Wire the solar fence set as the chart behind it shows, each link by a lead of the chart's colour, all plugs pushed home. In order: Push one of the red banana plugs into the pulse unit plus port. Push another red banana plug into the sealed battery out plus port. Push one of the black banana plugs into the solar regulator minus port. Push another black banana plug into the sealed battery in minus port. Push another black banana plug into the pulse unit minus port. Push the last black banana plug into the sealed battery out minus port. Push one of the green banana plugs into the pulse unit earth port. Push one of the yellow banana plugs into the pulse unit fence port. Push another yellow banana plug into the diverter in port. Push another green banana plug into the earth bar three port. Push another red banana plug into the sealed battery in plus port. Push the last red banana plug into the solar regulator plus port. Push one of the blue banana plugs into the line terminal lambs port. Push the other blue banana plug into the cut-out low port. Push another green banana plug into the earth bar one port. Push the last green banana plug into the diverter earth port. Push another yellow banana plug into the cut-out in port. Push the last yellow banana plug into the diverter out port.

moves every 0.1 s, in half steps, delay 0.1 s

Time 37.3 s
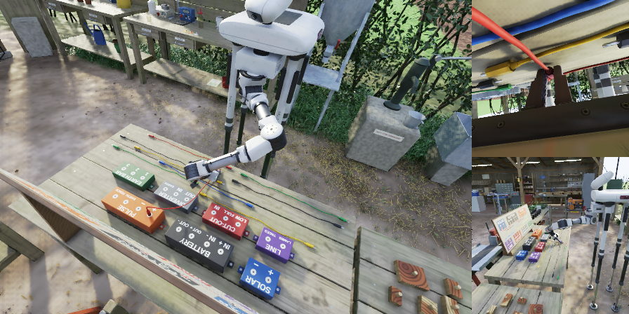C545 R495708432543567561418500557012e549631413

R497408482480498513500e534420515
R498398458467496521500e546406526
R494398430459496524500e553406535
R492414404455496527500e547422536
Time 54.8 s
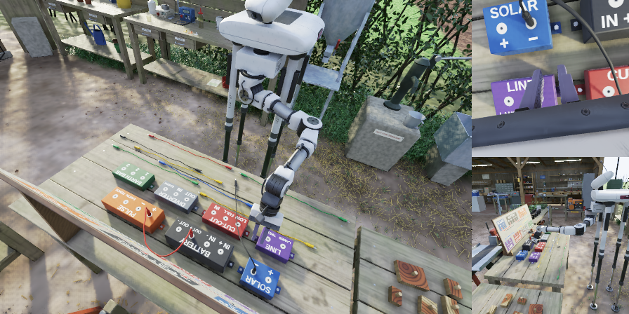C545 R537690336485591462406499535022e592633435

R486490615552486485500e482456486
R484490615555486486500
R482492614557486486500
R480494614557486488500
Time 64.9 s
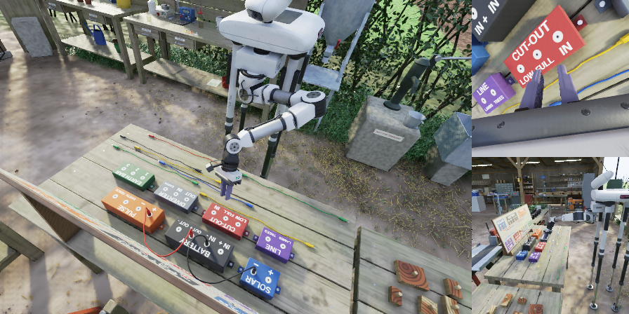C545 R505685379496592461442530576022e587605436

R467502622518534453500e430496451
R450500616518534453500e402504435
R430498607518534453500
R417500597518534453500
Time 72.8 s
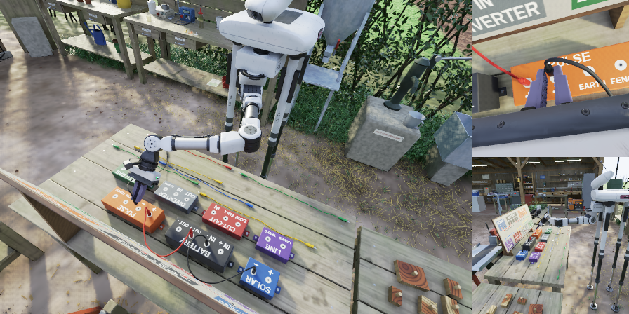C545 R418683366471574440410500543012e525634412

hold
hold
R503520506
R504538512
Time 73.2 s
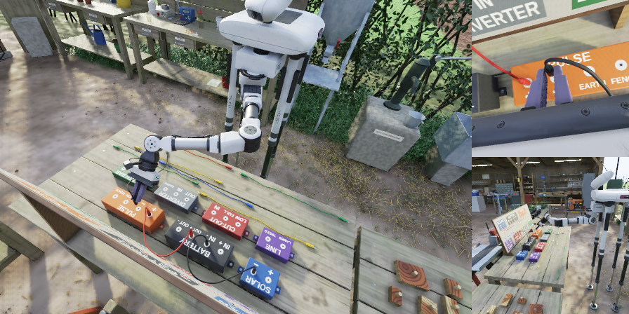C545 R419683366471574440410500543012e525634412

R501540504
R495526495e492508501
R495516495
R500514498
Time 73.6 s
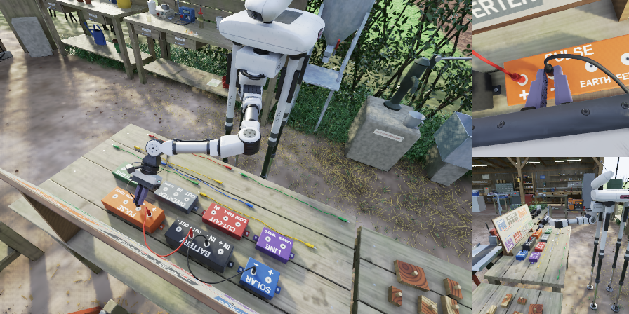C545 R419689366471574440410500543012e525637412

hold
hold
hold
hold
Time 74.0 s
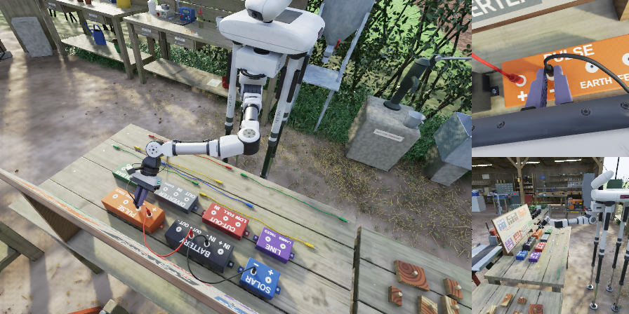C545 R418690366471574439410500543012e524638412

R500518500
R500528500
R500532500
R502534500
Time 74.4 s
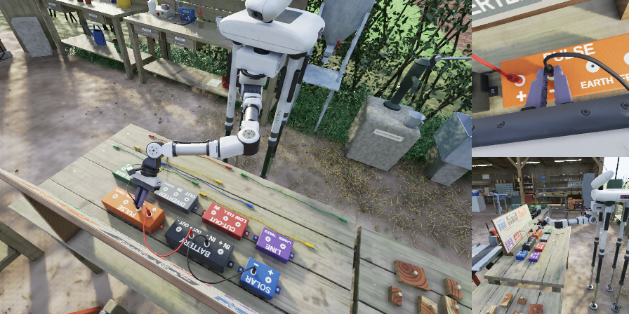C545 R418692366471573438410500543012e524639412

hold
R500528500
hold
hold
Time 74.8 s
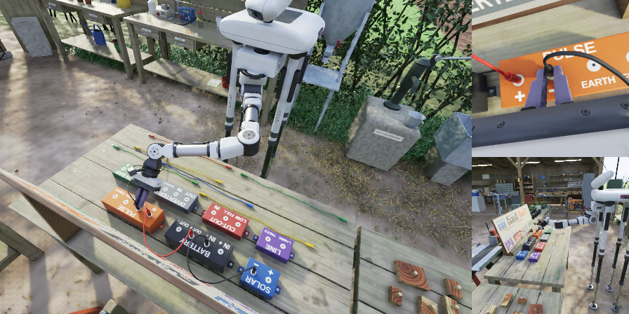C545 R418693366470573438410500543012e525640412

R502512500
R502500500506500497510e498488498
R502498500
hold
hold
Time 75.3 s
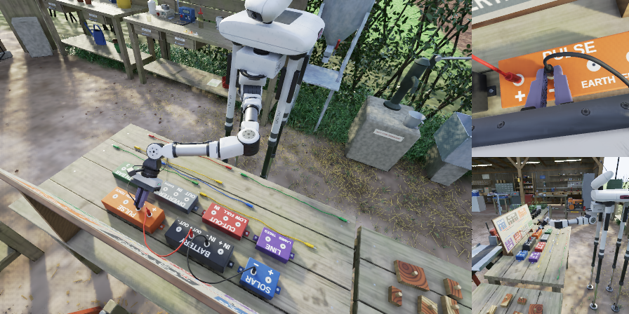C545 R418693366471574439410500543012e524639412

hold
hold
R501500504
R506494515
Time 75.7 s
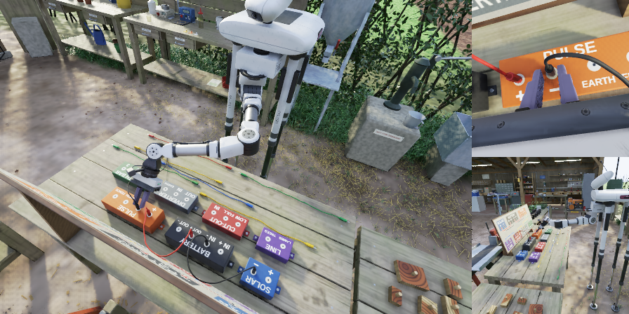C545 R419693366471574440410500543022e524638412

R514488528502500500500
R523482545512498498500
R527480561523494495500e520484499
R533480576537490493500e510482499
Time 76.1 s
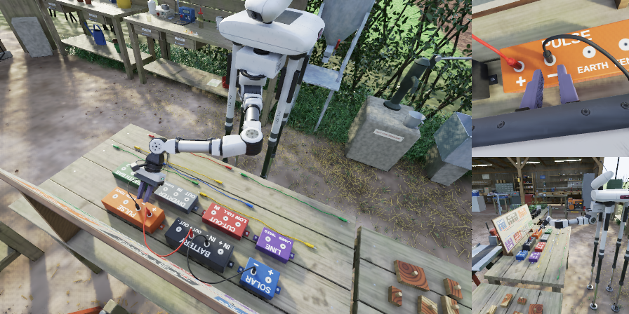C545 R422690373472578443409498542022e527638412

R537482590549486491500e508486499
R540488595555484490500e508498499
R540488595555486488500e510506501
R540494597555486488500e508512501
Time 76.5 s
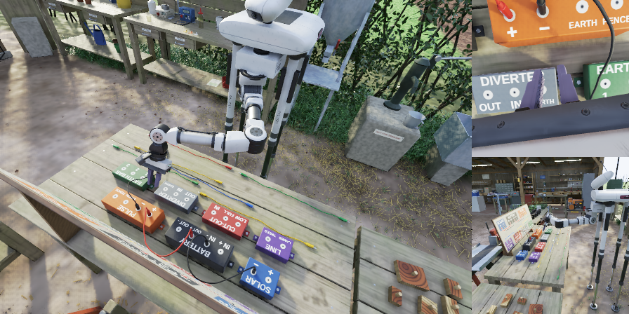C545 R429687391481593470405491531022e530635412

R540492599557486490500
R538496600557484490500
R534492596557484488500
R526482595557486488500e496526503
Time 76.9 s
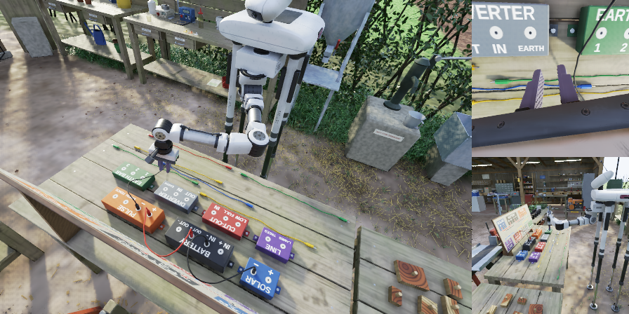C545 R437685411489599506402488518022e532639412

R512468585557486488500
R478452546555486490500
R448446505555484490500
R429464486557484490500
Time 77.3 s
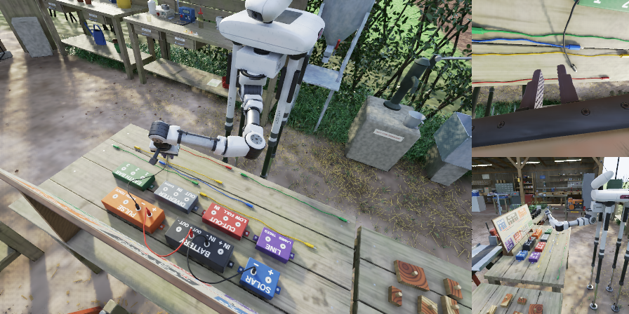C545 R436678424494591542400491504022e529644412

R430490490555486490500
R443512500545488492500
R463520507533490493500
R481516507518494495500
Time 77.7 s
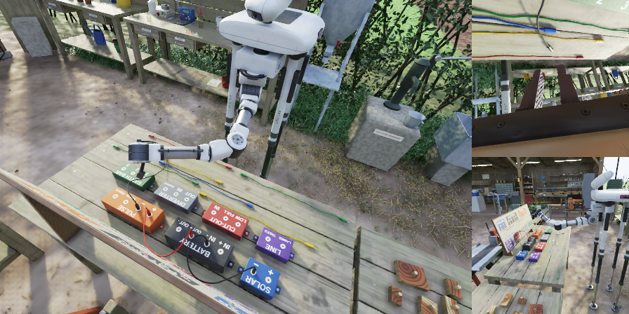C545 R425676422494573569400498494022e511647415

R492506503506498499500
hold
hold
hold
hold
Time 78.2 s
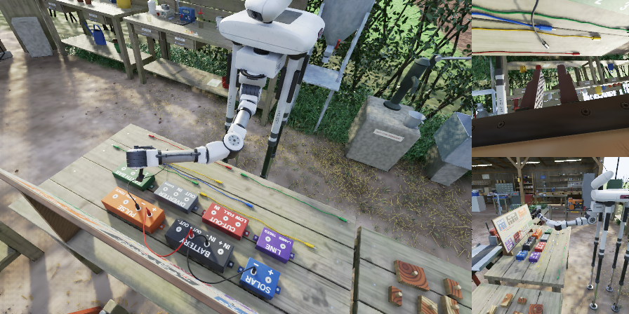C545 R422677423493567574400500491022e508649416

R503516518500496500500e518508497
R508532541500492500500
R511550565500488500500
R513560581500486500500
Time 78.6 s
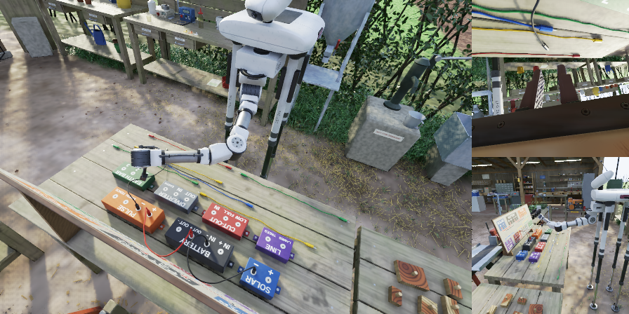C545 R423682428491567574401500487022e511651416

R513568589500484500500
R515566589500484500500e555560514
R512554573500488500500e544546514
R510540555500490500500e532534512
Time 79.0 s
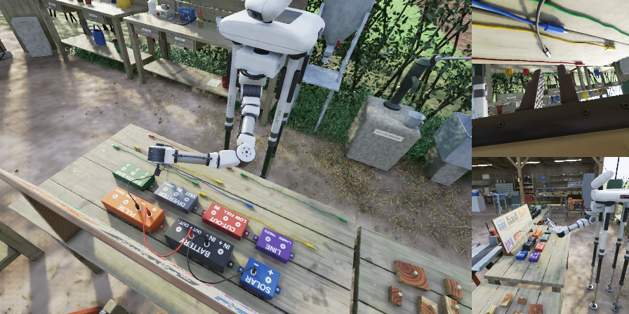C545 R426695446483567572403500477022e523664418

R504522530
hold
R500500500
hold
R499502504
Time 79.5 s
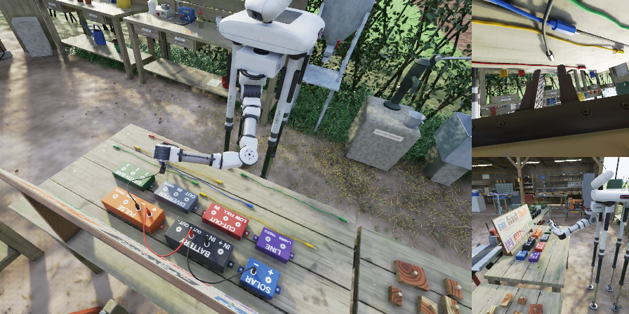C545 R427699451480567571404500474022e527669420

R495516521
R489532540502498500500
R487544552502496500500
R487548552500494502500
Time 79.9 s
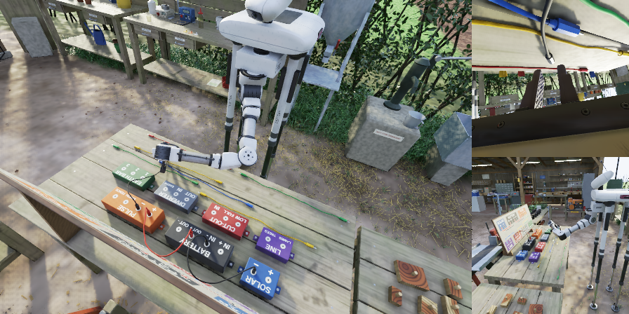C545 R425703456480567572404500473022e526671421

R491544538
R495534519500496500500
R497518507
hold
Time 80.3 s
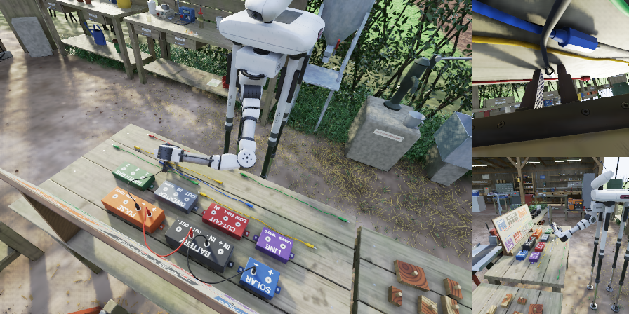C545 R423710463477566571405500470022e526677424

R498510502500500500478
hold
hold
hold
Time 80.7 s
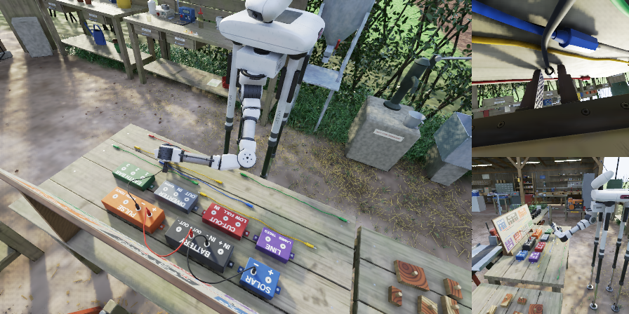C545 R423710463477566571405500470022e527678425

hold
hold
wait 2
R500482500e499486492
R502452498500502500500e498472484
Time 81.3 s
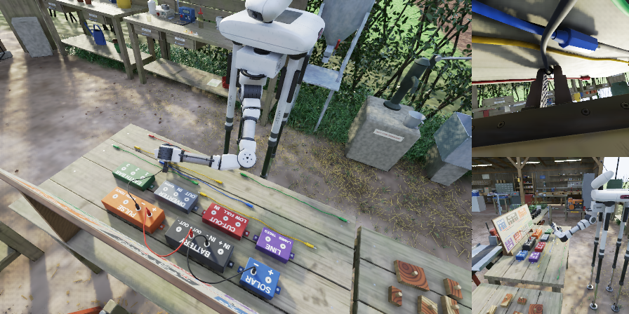C545 R423710463477566571405500470011e527678425

R505418491492506499500e492446473
R513404480479510497500
R528396456465514495500
R545402429457518494500
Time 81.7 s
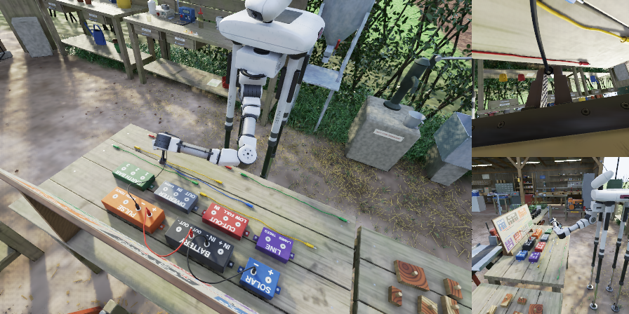C545 R425694460481573566403498474011e525668420

R559422405453520495500e520392467
R569446391453522495500e537406477
R574468382455520494500e548422485
R576480378455520496500e555436492
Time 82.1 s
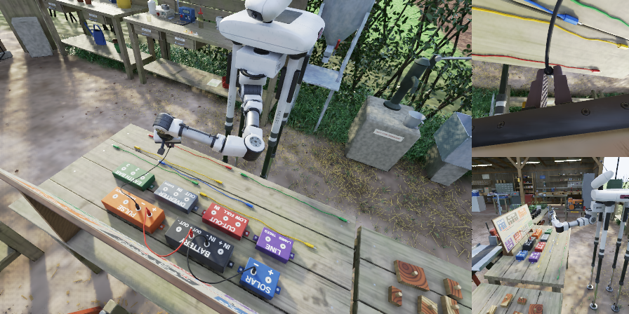C545 R438679441492591540401496489011e529647413

R577488376453520499500e566448499
R577490374453520499500e567454503
R575492374456518500500e574460508
R575494374456518502500
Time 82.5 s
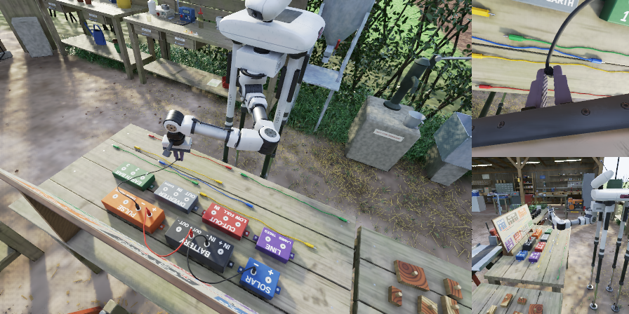C545 R453677415497599510400496504011e542636412

R569490373456518504500
R560494370456518504500e571484518
R545500364456520506500e559490516
R530506358459520508500e546500514
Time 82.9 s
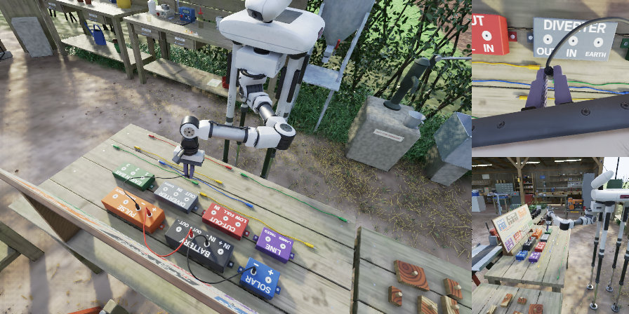C545 R467675389493598480402497518011e557631415

R510512355459520510500
R490516358459520512500
R474520372459520512500e498528500
R464520390462518514500e492530499
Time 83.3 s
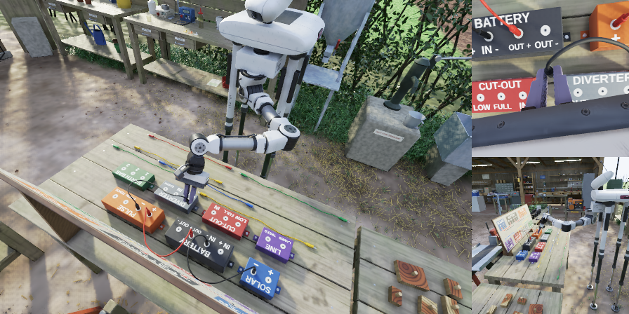C545 R469677364484590458405498531011e563634417

R464518416467516513500e492528499
R470516442475514510500e492528499
R479510469485508506500e496520501
Re498508500
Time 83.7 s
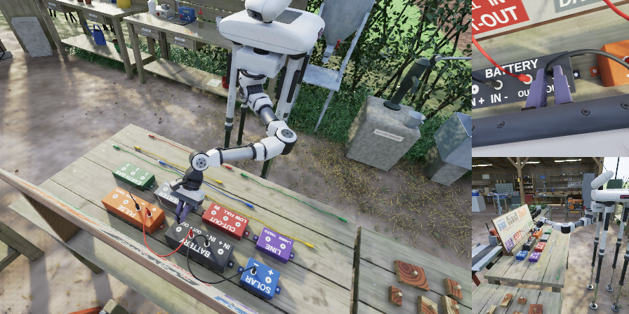C545 R463681344472575441410500543011e561639417

R496502501
hold
hold
hold
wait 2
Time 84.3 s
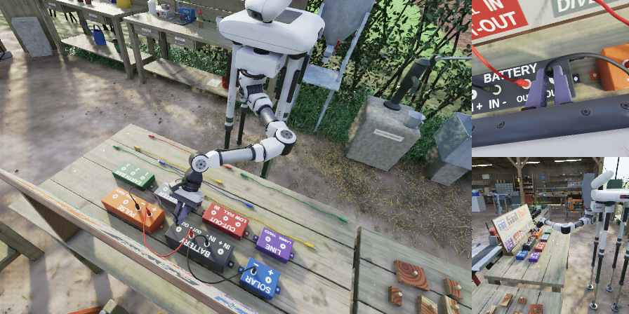C545 R462681344471574440410500543011e561640417

hold
R501520504
R503538506
R500538500
R497524492
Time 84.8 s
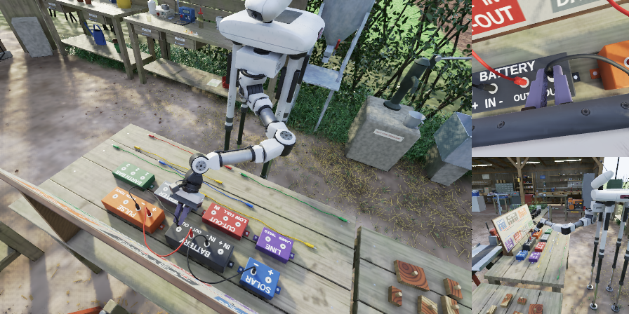C545 R463685345471575440410500543011e561642418

R497516494
R500516498
R500516500
hold
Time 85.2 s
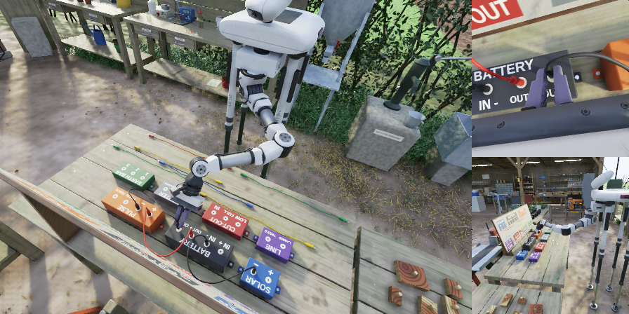C545 R463688344471574440410500543011e561644418

hold
hold
R498514500
R498522502e498506500
R498528502e500508502
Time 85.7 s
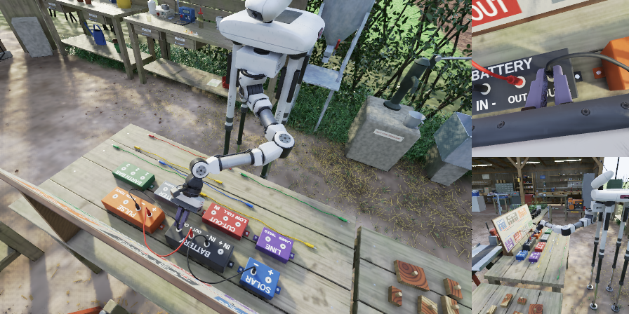C545 R463689344471574439410500543011e561645418

R498532500e500510502
R498530500
hold
hold
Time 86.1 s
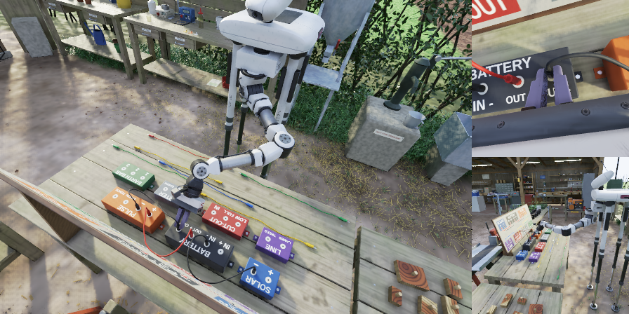C545 R463691344470573438410500543011e561646418

R498512502
R498502502506500499511
R498498502
hold
hold
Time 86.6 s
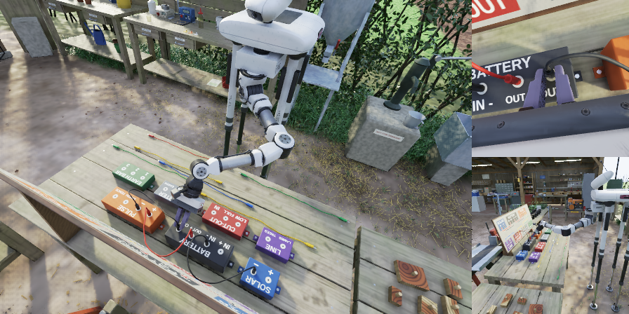C545 R462691344471574440410499543022e561646418

R502498502
R508494513
R514488526500502498500
R521482546503508490500e525476507
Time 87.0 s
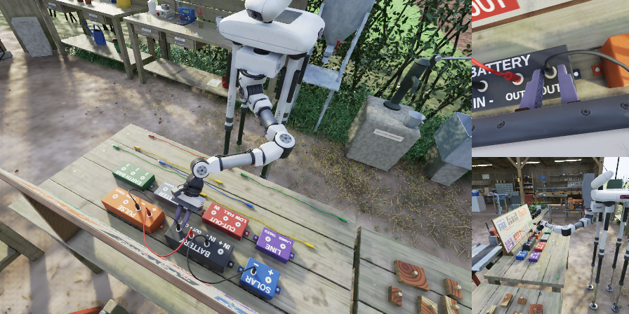C545 R463690345471575440410499543022e562645418

R528482559507514479500e529456506
R533482574512524468500e523440503
R538486583514530460500e514440502
R539490589516534455500e510438501
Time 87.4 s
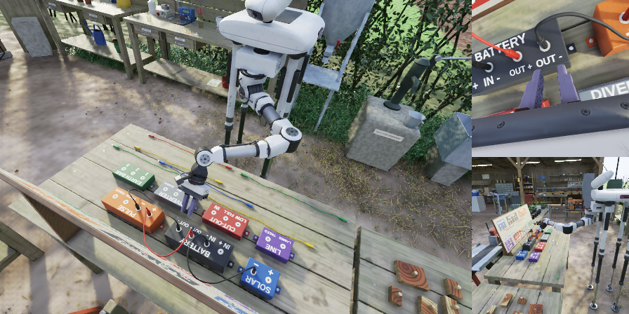C545 R468686356475580446415509552022e567638419

R539494591518534453500
R537498594518534453500
R536498594518534453500e488444498
R536500594518534453500e481448497
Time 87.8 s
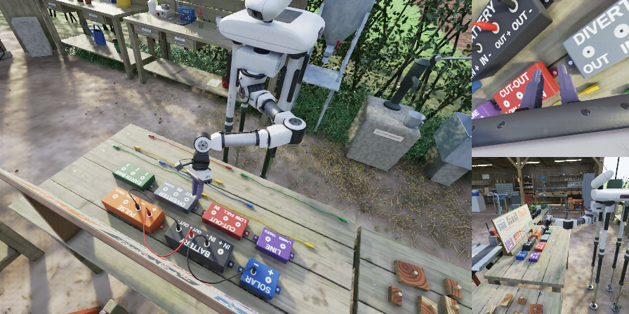C545 R475685375491591459435526572022e568626420

R531500593518534453500e471452494
R523500594518534453500e458458490
R513502595518534453500e445460486
R493500592518534453500
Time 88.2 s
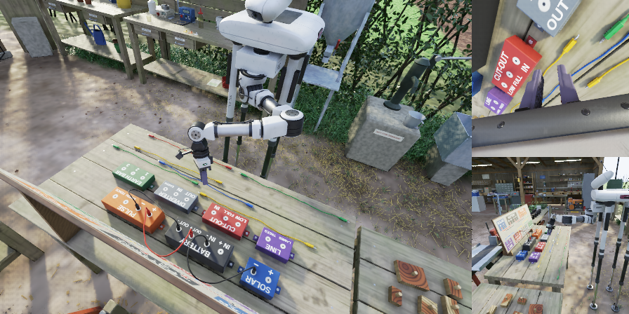C545 R482685396515594470468533589022e563617419

R472500585518534453500
R443502567518534453500e358472480
R424506545516534455500e337470491
R413516530516534455500e327476504
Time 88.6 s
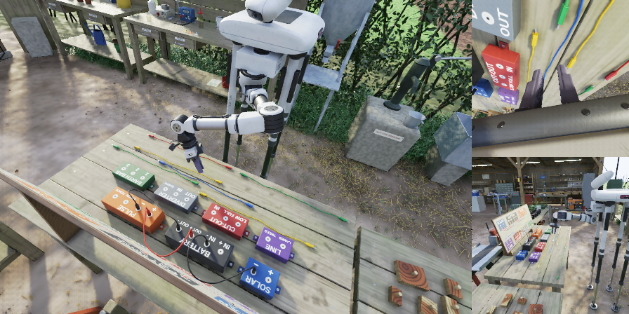C545 R474685412539589475501527596022e542611414

R419532526516534455500e331496516
R434546521516534455500e342504528
R450550517516532457500e369522531
R465544511513528464500e405532526
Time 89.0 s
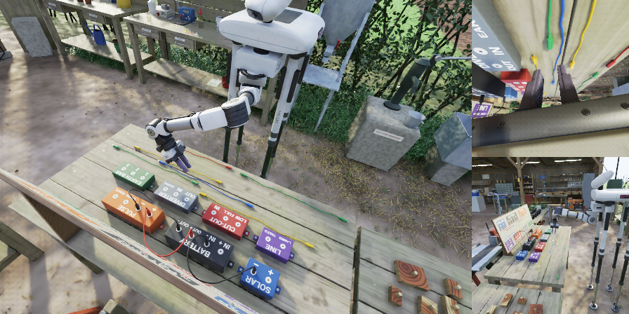C545 R459692417559576472530511595022e508609417

R477536507508522473500e430528522
R490520503504512485500e460508516
R496508503e489500506
hold
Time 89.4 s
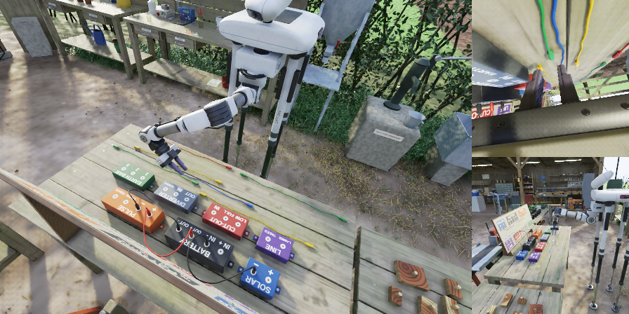C545 R455698418567567468543500590022e492614422

hold
R523516489500502500500
R546534479
R559550473500502500500
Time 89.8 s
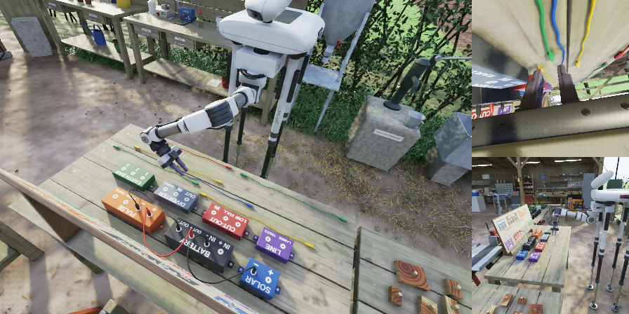C545 R458701417567567468544500590022e493614421

R555554476e534516483
R540550484500502500500e523516489
R521538491e507516495
R506520497500502500500
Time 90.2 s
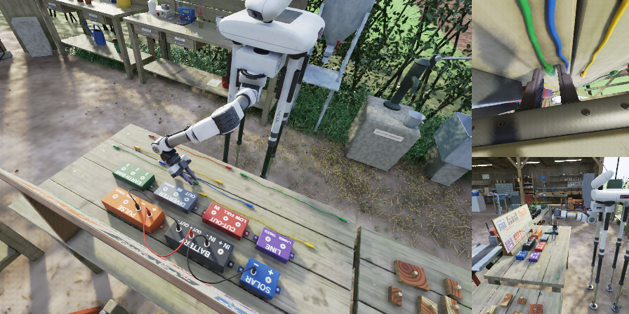C545 R468710413567567467544500590022e500617418

R504514497500502502478
hold
hold
hold
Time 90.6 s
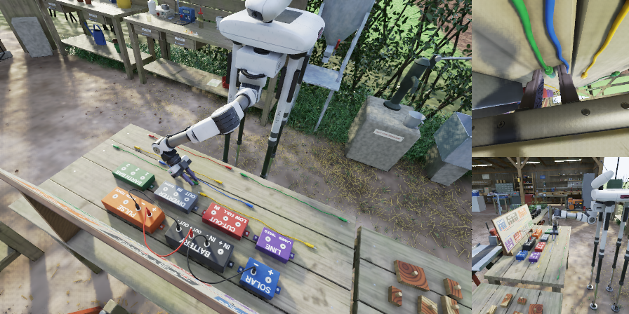C545 R468710413566567466545500589017e500618418

hold
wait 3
R501490496
R500464498
R500432500497492510500e530448500
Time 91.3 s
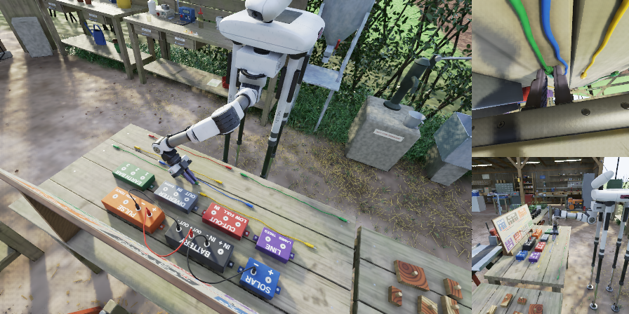C545 R468710413566567466545500589011e500618418

R503414504493484519500e545430502
R508402503488476532500e573418502
R514400502488470540500e594418505
R520414497486466544500e611446500
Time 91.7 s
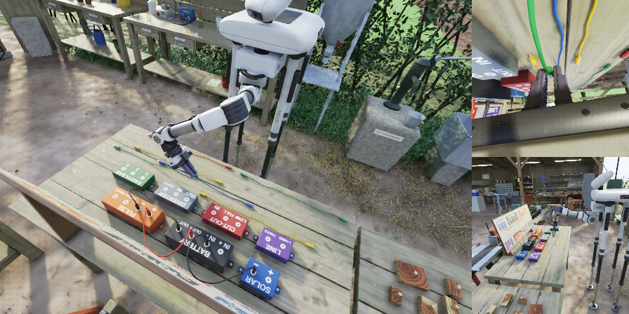C545 R468697413562572468539507592011e510605418

R511436492486464544500e603472500
R468462486484464545500e561516489
R419480481484466545500e510540484
R389490483486466544500e476538487
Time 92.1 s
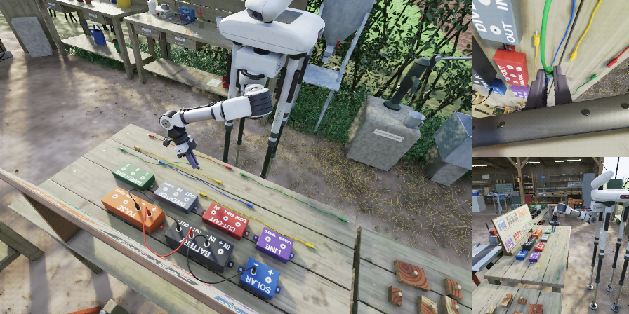C545 R469680412541587473507527596011e529598418

R384492482484466545500e465522495
R386492480484466547500e463518497
R387494474484468547500e464516499
R388498463484468547500e464518499
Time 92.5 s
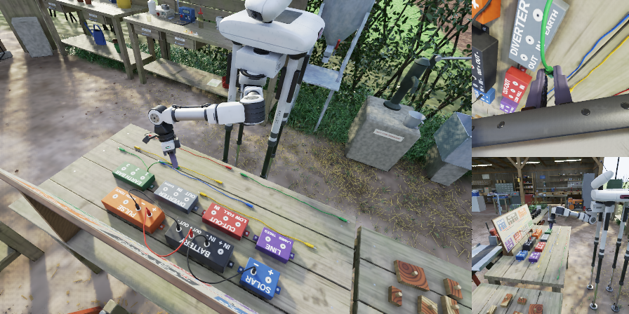C545 R446677408519594471474534590011e523604416

R391502455484466547500e464522499
R397506442484466547500e465530497
R404510433482466547500e469536496
R414514421482466547500e473534498
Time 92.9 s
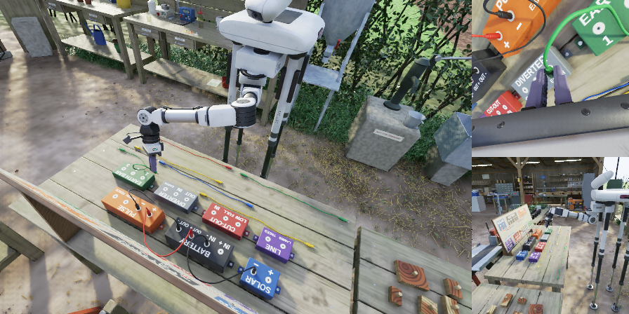C545 R424677399497593463443529577011e515609416

R423518416482468547500e477540497
R436518416482468547500e485542496
R449518424484468545500e487544496
R463516439487472538500e492536497
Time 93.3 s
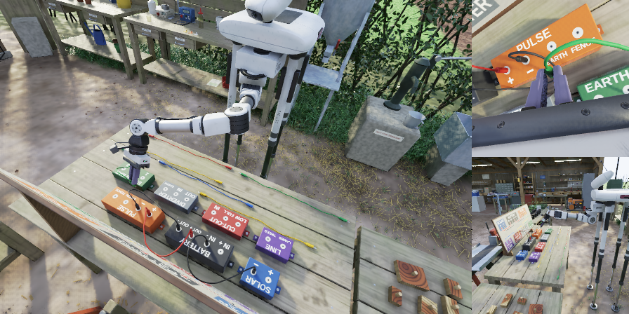C545 R409680382479584450419514557011e510617415

R475514453490480530500e496526499
R486508474492488517500e494516499
hold
hold
